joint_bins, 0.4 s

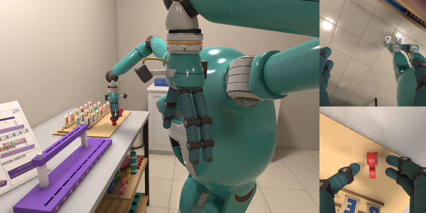R joints 37 113 -66 100 110 -51 -100, 281 -593 65, 0 0 -100, -9 100 0, 41, tips 0 -30 145, 12 29 146, -12 29 147. L joints 113 112 -77 131 -60 99 -45, 272 354 325, 0 0 -100, 0 -100 0, 126, tips 0 75 145, 12 -74 147, -12 -74 147. Torso joints 478. Base. Camera 431 703 488, -31 -91 -27, -95 32 0

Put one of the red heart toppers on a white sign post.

127 125 127 127 126 131 129 55 128 134 128 128 123 128 128 122 128 128 128 128 128 128 128 128 255 128 128 128 128 128 128 128 128 128 128 128 128 128
